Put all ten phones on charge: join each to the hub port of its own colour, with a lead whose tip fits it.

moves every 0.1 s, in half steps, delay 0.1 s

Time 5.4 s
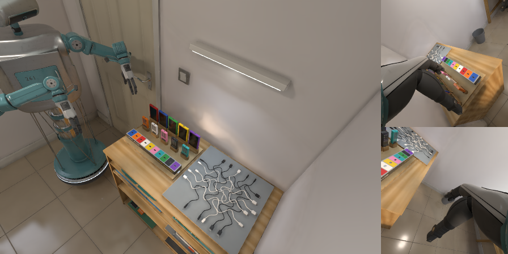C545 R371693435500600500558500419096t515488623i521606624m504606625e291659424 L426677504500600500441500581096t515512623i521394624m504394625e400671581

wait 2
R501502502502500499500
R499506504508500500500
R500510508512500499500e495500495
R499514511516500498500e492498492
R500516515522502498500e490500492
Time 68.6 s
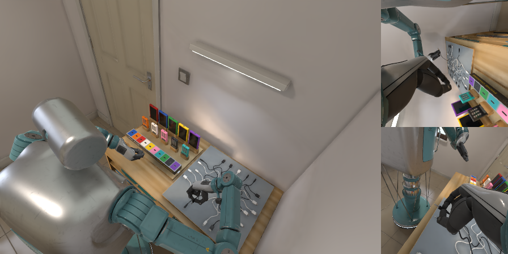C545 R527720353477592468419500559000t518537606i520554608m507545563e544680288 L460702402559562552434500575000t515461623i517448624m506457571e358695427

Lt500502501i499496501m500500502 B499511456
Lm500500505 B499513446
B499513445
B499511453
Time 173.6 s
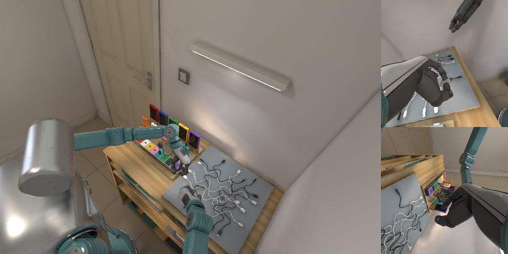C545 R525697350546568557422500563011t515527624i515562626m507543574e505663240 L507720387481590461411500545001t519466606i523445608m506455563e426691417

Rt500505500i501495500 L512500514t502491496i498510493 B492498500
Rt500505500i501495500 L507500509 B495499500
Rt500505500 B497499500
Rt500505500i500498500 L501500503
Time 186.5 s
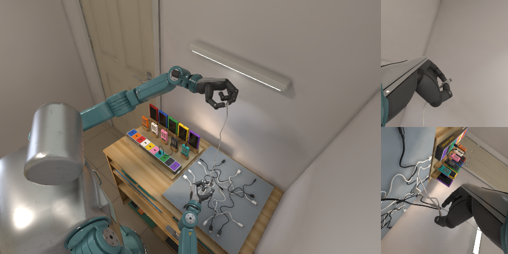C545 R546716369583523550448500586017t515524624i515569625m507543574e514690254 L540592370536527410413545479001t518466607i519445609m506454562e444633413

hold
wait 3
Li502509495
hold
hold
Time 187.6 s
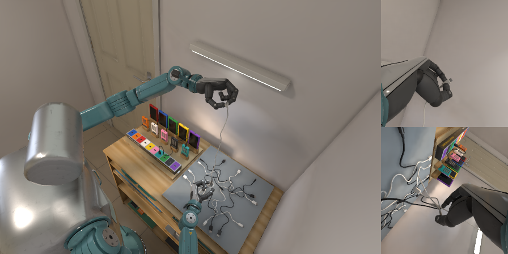C545 R546716369583523550448500586011t515529625i516566625m507543574e514690254 L540592370536527410413545479001t518466607i519445609m506454562e444633413

Rt500504500
Rt500504500i500495500
Rt499505500i500495500
Ri500495500
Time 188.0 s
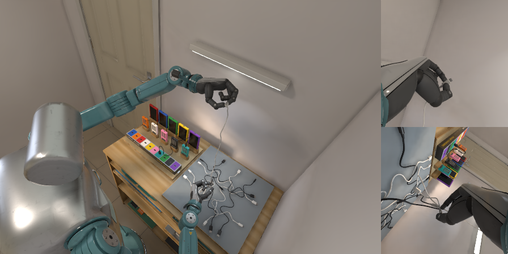C545 R546716369583523550448500586004t516533625i516562625m507543574e514690254 L540592370536527410413545479001t518466607i519445609m506454562e444633413

Rt500505500i501495500
Rt500505500i500495500
Rt500505500i500495500
Rt500506500i501494500
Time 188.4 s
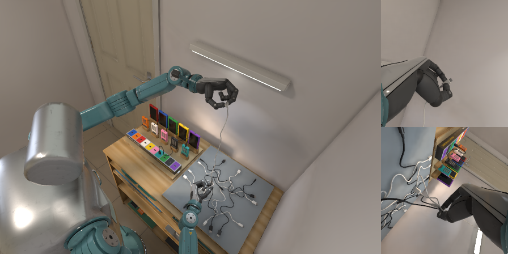C545 R546716369583523550448500586000t515539625i516556626m507543574e514690254 L540592370536527410413545479001t518466607i519445609m506454562e444633413

Rt500506500i501494499
Rt500506499i501493498
Rt501506498i501493498
Rt502515495i503484494m500500498
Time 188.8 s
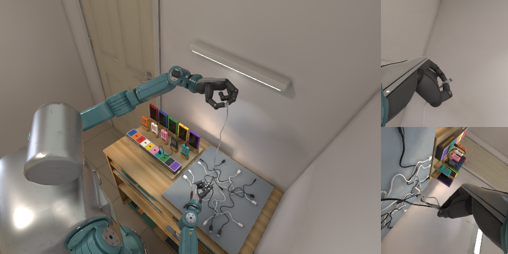C545 R546716369583523550448500586000t515542626i516553626m507543574e514690254 L540592370536527410413545479001t518466607i519445609m506454562e444633413

Rt502523491i504477490m500500497
Rt502524491i504476489m500500497
Rm500500497
Rm500500497
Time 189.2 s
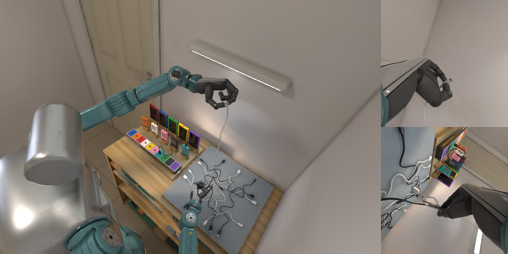C545 R546716369583523550448500586000t515542625i517552626m507543571e514690254 L540592370536527410413545479001t518466607i519445609m506454562e444633413

Rm500500497
Rm500500497
Rm500500497
Rm500500497
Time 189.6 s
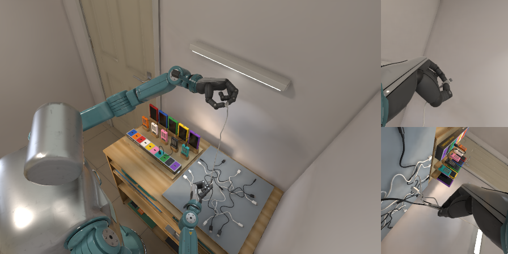C545 R546716369583523550448500586000t515543625i517552626m507543567e514690254 L540592370536527410413545479001t518466607i519445609m506454562e444633413

Rm500500497
Rm500501498
R499500497
R498502495m500501499 Lt501489493
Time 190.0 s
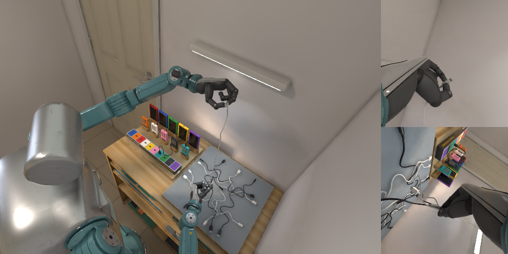C545 R546716369583523550448500586000t515543625i517552626m507544564e514690254 L540592370536527410413545479001t518466607i519445609m506454562e444633413

R495502491m500501499
R491502485
R487504480
R483508472499500502500
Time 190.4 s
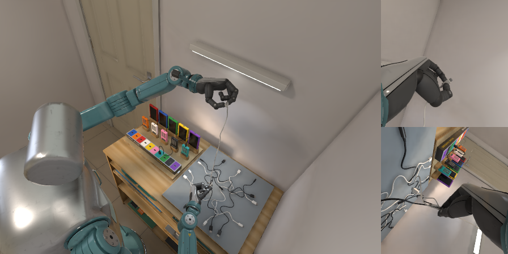C545 R545716367583523550448500586000t515543625i517552626m507545563e513690252 L540592370535527410413545479001t518466607i519445609m506454562e444633413

R482512469496500505500
R482516469494500509500
R483518472494500510500
R486516475494500510500
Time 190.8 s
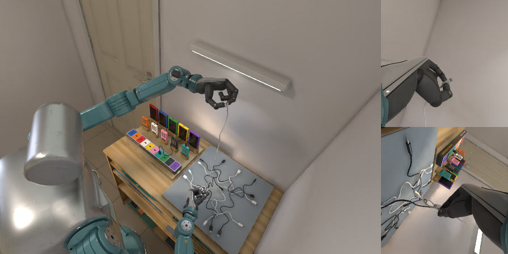C545 R541719361582527550448500586000t515543625i517552626m507545563e511688247 L540592370535527410413545479001t518466607i519445609m506454562e444633413

R490512481495500507500
R494510487498500506500
R497504492498500504500
hold
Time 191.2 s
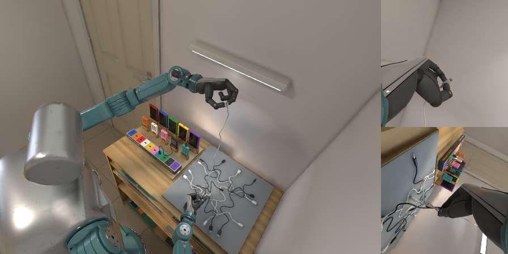C545 R539722357581533549448500586000t515543625i517552626m507545563e510685244 L540592370535527410413545479001t518466607i519445609m506454562e444633413

R500500500
hold
hold
hold
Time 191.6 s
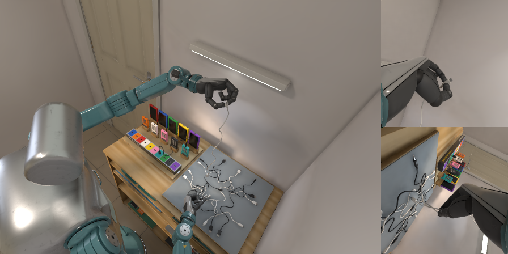C545 R539722356581534549448500586000t515543625i517552626m507545563e510684243 L540592370536527410413545479001t518466607i519445609m506454562e444633413

hold
hold
hold
hold
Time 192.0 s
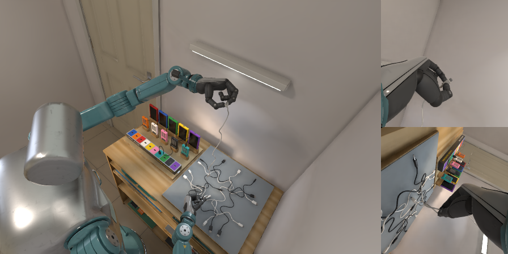C545 R539722356581534549448500586000t515543625i517552626m507545563e510684243 L540592370536527410413545479001t518466607i519445609m506454562e444633413

hold
hold
hold
hold
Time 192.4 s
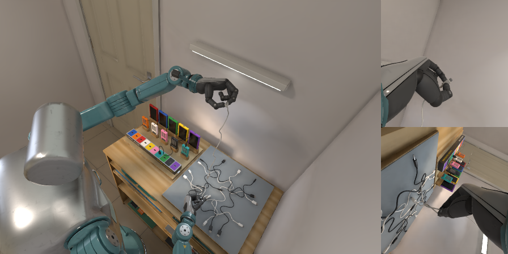C545 R539722356581534549448500586000t515543625i517552626m507545563e510684243 L540592370536527410413545479001t518466607i519445609m506454562e444633413

hold
hold
hold
hold
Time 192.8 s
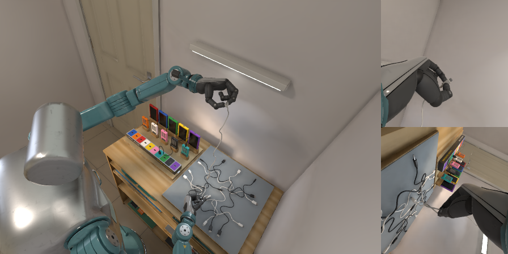C545 R539722356581534549448500586000t515543625i517552626m507545563e510684243 L540592370536527410413545479001t518466607i519445609m506454562e444633413

hold
hold
R497506497499500502500
R494516493499502504500
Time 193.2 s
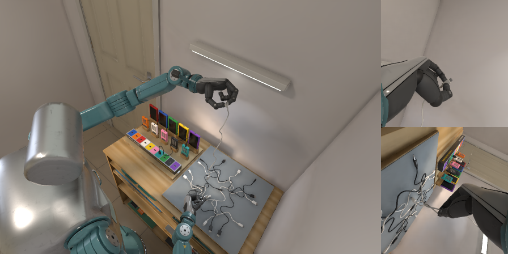C545 R539722356581534549448500586000t515543625i517552626m507545563e510684243 L540592370536527410413545479001t518466607i519445609m506454562e444633413

R492528488495502507500
R488540482494504510500
R486550477492504514500
R485556479491504516500
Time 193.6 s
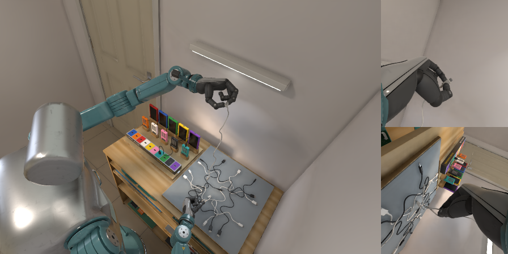C545 R537728354580539546450500587000t515543625i517552626m507545563e509685242 L540592370536527410413545479001t518466607i519445609m506454562e444633413

R490556483491502518500
R492552488491502518500
R495544491490500515500
R496534494493500512500
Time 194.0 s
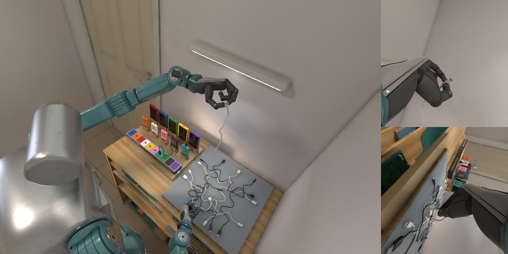C545 R534740350575552542452500588000t515543625i517552626m507545563e508687242 L540592370536527410413545479001t518466607i519445609m506454562e444633413

R499524497494500509500
R498516499498500506500
R500508500499500504500
hold
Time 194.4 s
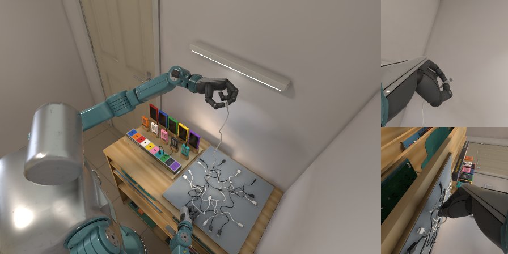C545 R533746349571558540452500587000t515543625i517552626m507545563e509687244 L540592370536527410413545479001t518466607i519445609m506454562e444633413

hold
hold
Rt502521492i504478491m500500501
Rt501508496i501491496m500499504
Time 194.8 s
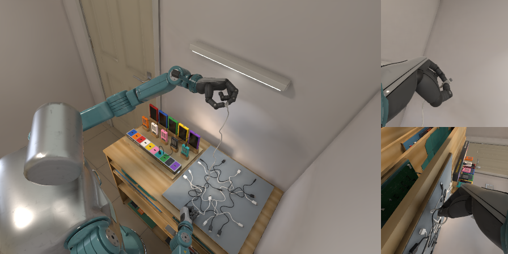C545 R533746349571559539452500588000t515543625i517552626m507545563e509687244 L540592370536527410413545479001t518466607i519445609m506454562e444633413

Rt500489499i499510500m500500507
Rt500482499i498521500m500499509
Rt501478499i499522499m500499508
Rt500486500i499512500m500499504
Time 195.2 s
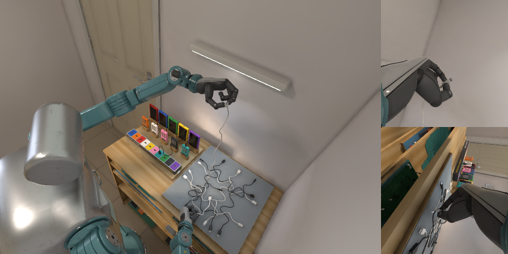C545 R533746349571559539452500588002t515535624i516560626m507544570e509687244 L540592370536527410413545479001t518466607i519445609m506454562e444633413

Rt500495500i500503500m499500502
Ri500499500
hold
Ri500499500
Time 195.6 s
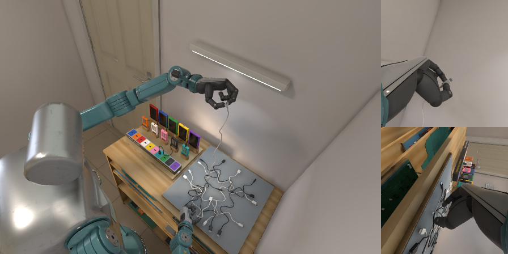C545 R533746349571559539452500588021t515522624i515572625m506543574e509687244 L540592370536527410413545479001t518466607i519445609m506454562e444633413

hold
hold
R499498497
R497496497
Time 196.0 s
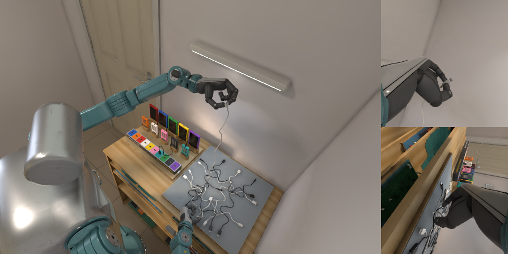C545 R533746349571559539452500588020t515522624i515572625m506544574e509687244 L540592370536527410413545479001t518466607i519445609m506454562e444633413

R493494495
R490492494501500498500
R484490491502500494500
R477484488504500491500e490496483
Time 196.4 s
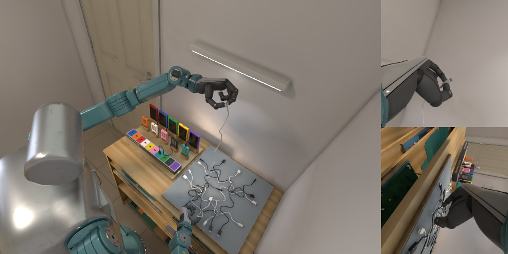C545 R532745348571558539452500588020t515522624i515572625m506544574e509686243 L540592370536527410413545479001t518466607i519445609m506454562e444633413

R469478485507500488500
R461470484511498483500
R456462486513496477500
R451456493515494474500
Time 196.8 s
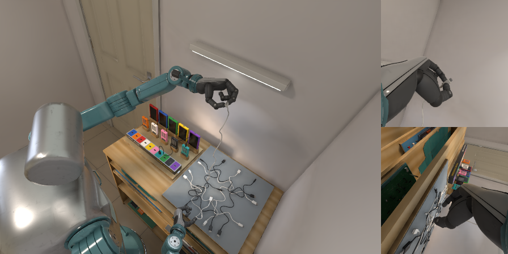C545 R526740345576550542451500587020t515522624i515572625m506544574e505686238 L540592370535527410413545479001t518466607i519445609m506454562e444633413

R452454500515494474500
R458458502514494476500
R468466504513494479500
R479478504510496487500
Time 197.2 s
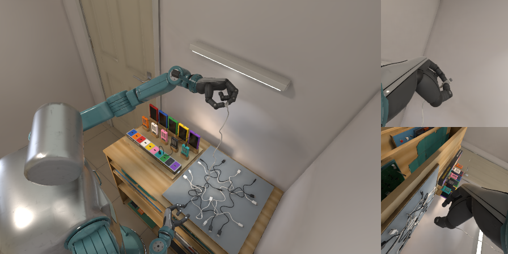C545 R516730345581531550447500585020t515522624i515572625m506544574e499687234 L540592370535527410413545479001t518466607i519445609m506454562e444633413

R486488503506498491500
hold
R497498501
Lt502489494
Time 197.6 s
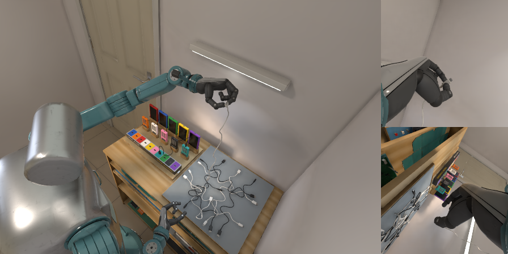C545 R513726345582522553446500584020t515522624i515572625m506544574e497689233 L540592370535527410413545479001t518466607i519445609m506454562e444633413

hold
Rt500504500i500495500
R499502502t500505500 L496502500
R496502505t500505500i500495500 L491504501
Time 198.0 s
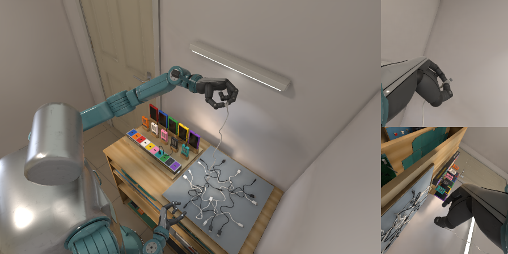C545 R513726345582522553446500584019t515523624i515571625m506544574e497689233 L540592370536527410413545479001t519466607i519445609m506454562e444633413

R493500508501498498500t500504500i500495500 L487508501e489508528
R490498509501498496500t500504500i500495500 L481512499e479508535
R487500510503500497500t500504500i500494500 L473518498
R484500513503500497500t500504500i500494500 L468520498
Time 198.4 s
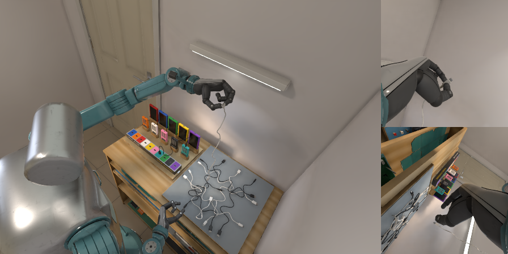C545 R512726347582521554445500584010t515529624i516564626m506544574e496690234 L538593370536527410413545479001t519466607i519445609m506454562e441634418

R481500516502498494500t500504500i501494500 L463522500
R480498518504498495500t500504500i501495500 L458526498
R478500517504498495500t500504500i500497500 L456528497500500500500
R477500519504498495500t500501500 L454528496
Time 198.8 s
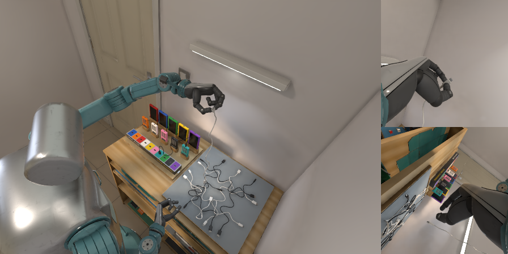C545 R507726351582516555444499583001t515534624i516557626m506544574e493697236 L529599370536527411413545479001t519466607i519445609m506454562e433639430

R477500519504498495500t500506498i501493497m500500499 L456528497
R477500519503498493500t500502500i500499500m501500500 L456528497
R478500517503498493500t500505498i501495498m500500499 L457528495
R478500517504498495500t501510497i502491497m500500497 L455528495
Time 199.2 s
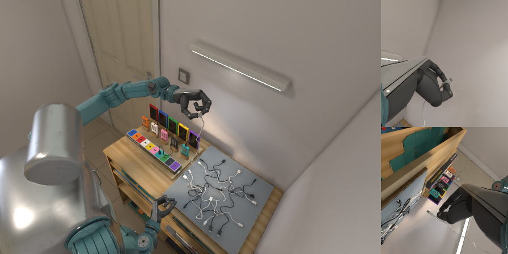C545 R503726354582512556443500582000t516538624i517553624m506544574e490701238 L520604369536526411414546478001t519466607i519445609m506454562e427640436

R478500517504496495500t499499501i499503501m500500501 L456528497
R480500518504498495500e494518515 L458526498
R482500517503498497500i499504501m500500502e496516516 L465524497
R484500513501498496500t500499500 L469520496
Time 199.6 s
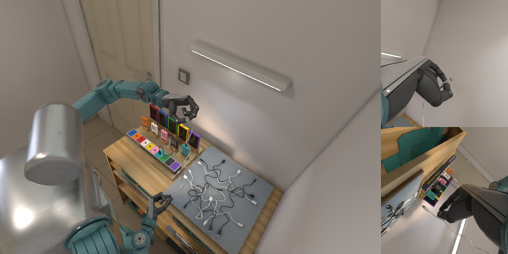C545 R498726358581507558442500581000t515538624i516554625m506544574e488706241 L511610368536526411414546478001t519466607i519445609m506454562e418641442

R487500510502498496500 L476514497
R491500507 L481512499
R493500506501500498500 L487510499
L492506499
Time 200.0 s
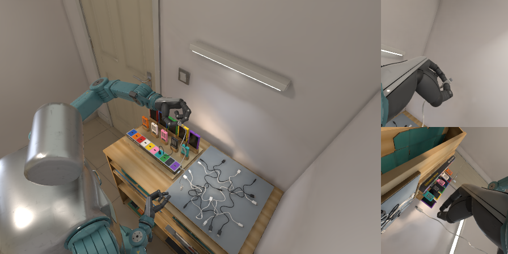C545 R495726360581505559441500581000t515538624i516556626m506544574e486708243 L505614368536526411414546479001t519466607i519445609m506454562e414642445

R499500502
hold
hold
L500500500
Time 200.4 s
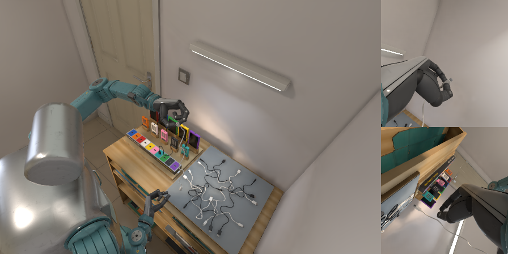C545 R495726361581504559441500581000t515538624i516556626m506544574e486709244 L504614368536526411414545479001t519466607i519445609m506454562e413642446

hold
hold
hold
hold
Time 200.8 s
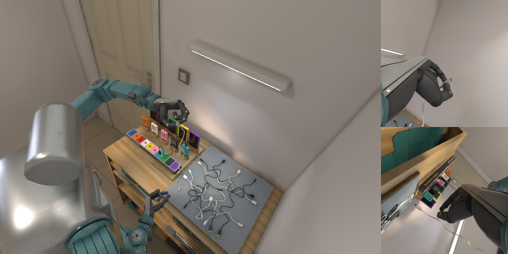C545 R495726361581504559441500581000t515538624i516556626m506544574e486709244 L504614368536527410413545479001t519466607i519445609m506454562e413642446

hold
hold
hold
hold
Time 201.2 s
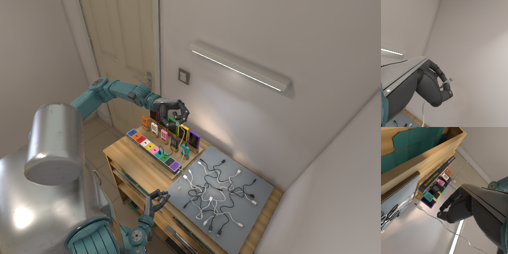C545 R495726361581504559441500581000t515538624i516556626m506544574e486709244 L504614368536527411413545479001t519466607i519445609m506454562e413642446

hold
hold
hold
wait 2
R502500501499498504500t500497500i499504500 L498504499
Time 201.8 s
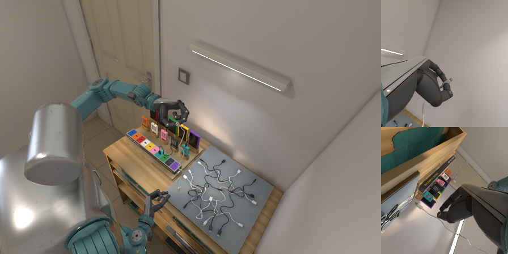C545 R495726361581504559441500581000t515538624i516556626m506544574e486709244 L504614368536527410413545479001t519466607i519445609m506454562e413642446

R502502501495498507500t500491500i499509500 L496510499
R506504502490498513500t500486500i499514500 L494518500
R509508506485498520500t500483500i499517500 L491524501
R512508507479498524500t500484500i499516500 L491528501
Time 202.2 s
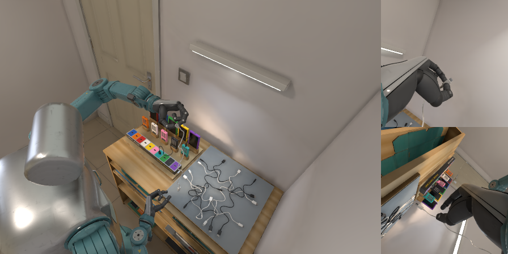C545 R496727361579513559440500580013t515527624i515567626m506544575e490707245 L503617368536527411414546479001t519466607i519445609m506454562e412645446

R512510507475496529500t500490500i500510500 L491528501
R512512507475496531500 L494524500
R512512507476496531500 L496516498
R512512507476496531500 L498512499
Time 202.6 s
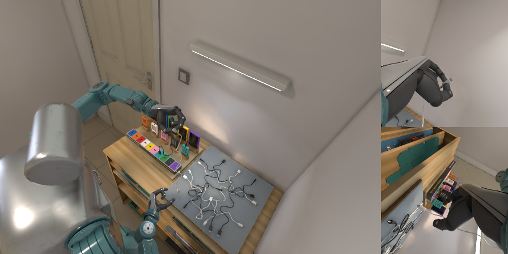C545 R498729363574535557438501579031t515515624i515579626m506544575e499703248 L502622368536526411414546479001t519466607i519445609m506454562e411648447

R514512508476496531500 L500512500
R514512508475496531500 L500512500
R513512510475496531500 L500510500
R511512509478496528500 L500508500
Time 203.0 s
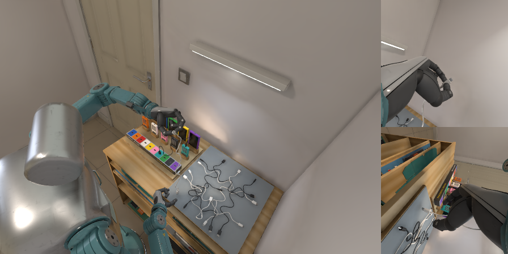C545 R501733364560562550436501577032t515515624i515579626m506544575e512694256 L502625368536527410413545479001t519466607i519445609m506454562e411651448

R512510507481498525500 L500508500
R509506506486498518500 L500506500
R503504503491498511500
L500502500
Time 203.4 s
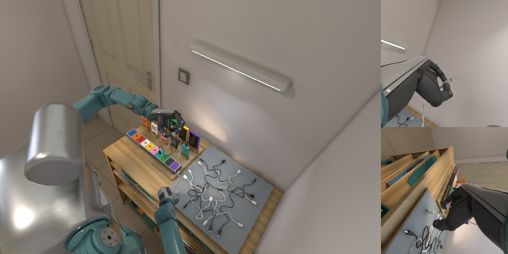C545 R502735365549576543434500575032t515514624i515579626m506544575e517690259 L502626368536526410413545479001t519466607i519445609m506454562e411652448

R500500500
hold
hold
hold
L501496498500496500500
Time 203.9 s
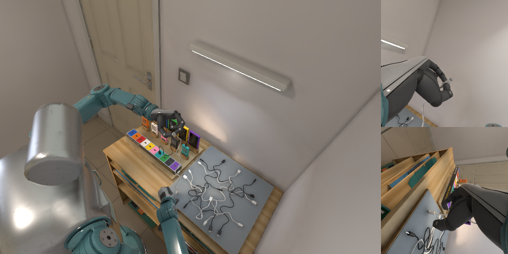C545 R502735365547577542434500575032t515514624i515579626m506544575e517689260 L502627368536527410413545479001t519466607i519445609m506454562e411652448

L501490496500490500500
L502486494500484500500
L504484495500478500500
L507484494500470500500
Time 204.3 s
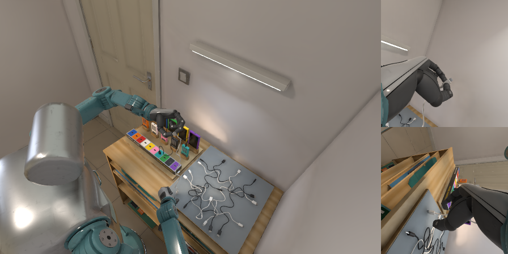C545 R502735365547577542434500575032t515514624i515579626m506544575e517689260 L502625367542527413415545473001t519466607i519445609m506454562e413656446

L509486495500464500500
L510492496500462500500t501487492i501510494
L510498496501462498500
L510500496501462498500t501488493i501508495e539494473
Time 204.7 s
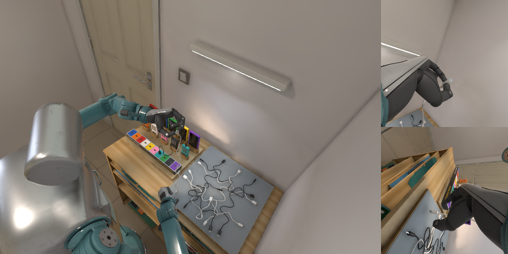C545 R502735365547577542434500575032t515514624i515579626m506544575e517689260 L505622367561527426424545454001t519466607i519445608m506454562e421660442

L509500493500464500500
L509498493500464500500
L509502493500464500500
L509504495500468500500i502509495
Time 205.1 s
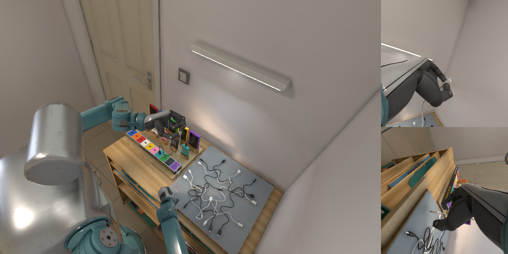C545 R502735365547577542434500575032t515514624i515579626m506544575e517689260 L507622366579526445439546435001t518466607i519445608m506454562e430658435

L508508497500474500500i502508496
L505512498502484501500
L503518497502490501500e508496490
L503518499i500509495
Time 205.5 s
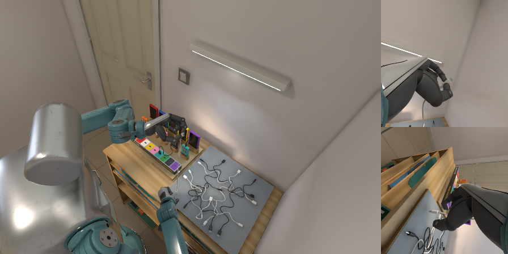C545 R502735365547577542434500575032t515514624i515579626m506544575e517689260 L509624366588526460453546425001t519466607i520445608m506454562e437656428

L500516500
L500514500499500502500
L502508501
hold
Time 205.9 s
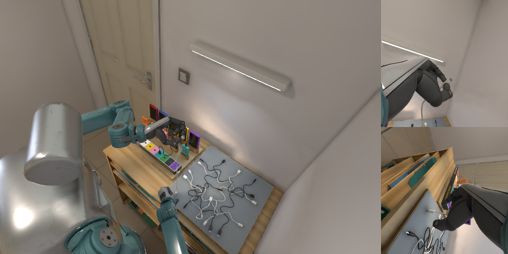C545 R502735365547577542434500575032t515514624i515579626m506544575e517689260 L509627366589526463454546424001t518466607i519445608m506454562e437657428

L500500500
hold
hold
L500500500
